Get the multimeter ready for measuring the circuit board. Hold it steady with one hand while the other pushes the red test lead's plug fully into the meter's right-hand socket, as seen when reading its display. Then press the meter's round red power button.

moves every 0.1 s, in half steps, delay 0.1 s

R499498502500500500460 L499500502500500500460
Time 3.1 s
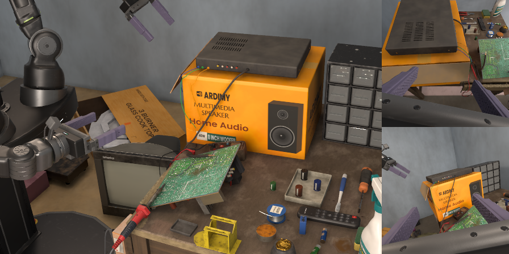C531 R433685580566507575575499434110e304665534 L465671706562573471444515418110e343599709

R504508515499502504460 L509504485499500496460
R513524536497506513460 L524508457497500490460
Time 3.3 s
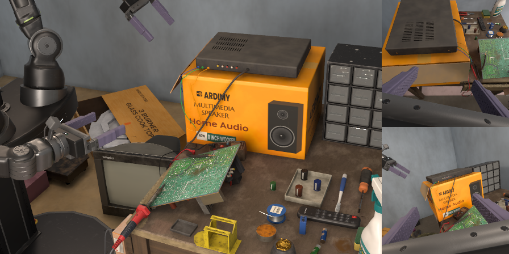C531 R433685581567507574575499433110e304665534 L465671705562573471444515418110e343599709

R525538556495510520500 L536514431495500487500
R530548567494512524500 L542518417494498483460
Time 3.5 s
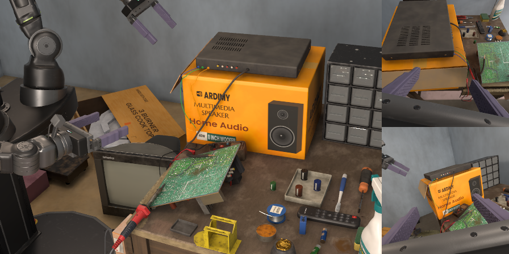C531 R435689586568512573573503431106e306663534 L468672699565570470445516418098e344599710

R533552572493514527460 L545522410494498483460
R533556572493516529460 L540526407494496483460
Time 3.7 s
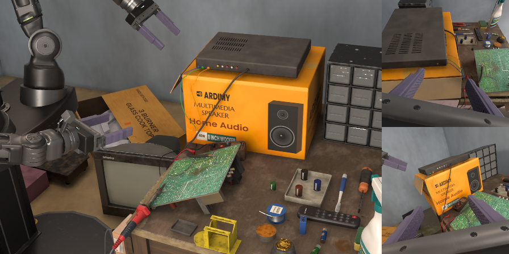C531 R438694593570520569569508428088e309659534 L473674689569565469446518417080e346599713

R535558570493518529460 L535530406492494486460
R536558567493520527460 L529532406493492487460
